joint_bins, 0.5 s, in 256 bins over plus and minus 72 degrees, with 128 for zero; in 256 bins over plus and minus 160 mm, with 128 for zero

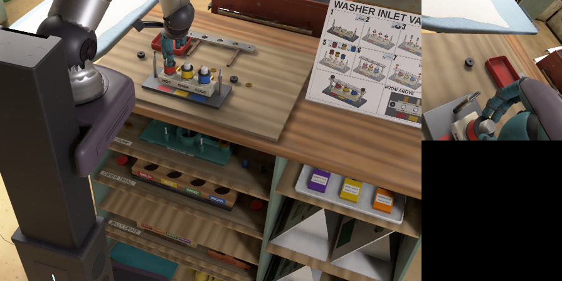R joints 12 48 -6 115 -67 -31 29, 500 -40 989, 0 0 -100, 89 46 0, 22, tips 15 28 124, 24 64 126, 7 65 125, -10 41 58, -22 41 53. Torso joints 881. Base. Camera -692 -507 1856, 70 20 -68, 29 -96 3

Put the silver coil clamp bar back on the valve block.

129 120 129 130 120 132 138 101 128 120 128 128 137 128 128 137 128 128 128 129 129 127 132 128 128 128 128
